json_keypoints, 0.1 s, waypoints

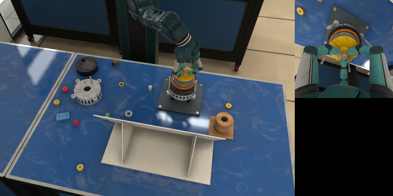R 409 342 163, 1 2 -100, -7 -100 -2, 22, tips 0 -19 136, 16 9 136, -17 10 136. Base. Camera 1214 387 981, -61 -16 -78, -24 97 -1
{"arm": {"points": [408.1, 339.4, 283.1, 410.1, 362.4, 163.5, 407.3, 320.9, 162.7], "thumb": [0.0, -19.1, 135.9], "index": [16.4, 9.5, 136.0], "middle": [-16.8, 9.7, 136.1]}, "base": [0.0, 0.0, 0.000]}

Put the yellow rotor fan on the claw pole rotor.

{"arm": {"points": [407.7, 339.0, 256.9, 409.3, 355.1, 137.2, 407.5, 327.6, 136.6], "thumb": [0.0, -13.0, 132.2], "index": [9.5, 7.5, 132.6], "middle": [-9.8, 7.7, 132.7]}}
